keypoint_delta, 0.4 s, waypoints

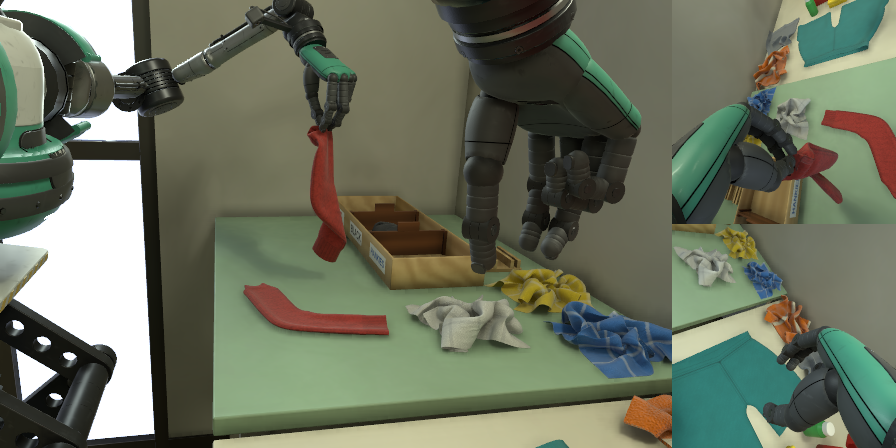R 122 99 339, -1 100 0, 78 0 63, 49, tips 15 15 125, 23 79 126, 6 79 126, -10 40 66, -22 39 59. L -18 77 945, 0 100 -1, -71 0 71, 0, tips 16 -43 122, 24 -55 124, 6 -53 123, -10 -43 56, -22 -42 51. Base. Camera 377, 1 26 97, 100 -4 0

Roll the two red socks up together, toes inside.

R500500500t500500500m500500500r500500500l500499499 L517497448497500503504499497t501485493i499508497m500506497r500500500l500500500 B500500500
